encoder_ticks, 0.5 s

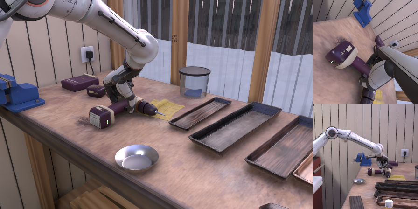R joints -14 42 75 32 58 -125, 742 297 26, 28 3 -96, -1 100 3, 25, tips 22 34 176, 22 99 177, 9 61 94, -14 57 84, -30 58 76. Torso joints 517. Camera 146 -350 398, 72 58 -38, 63 -77 0
1892,2520,2898,2415,2703,625,25,22,34,176,22,99,177,9,61,94,-14,57,84,-30,58,76,517

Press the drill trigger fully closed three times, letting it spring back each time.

1893,2519,2898,2413,2705,625,29,22,31,175,22,102,177,9,61,96,-14,57,86,-30,57,78,517
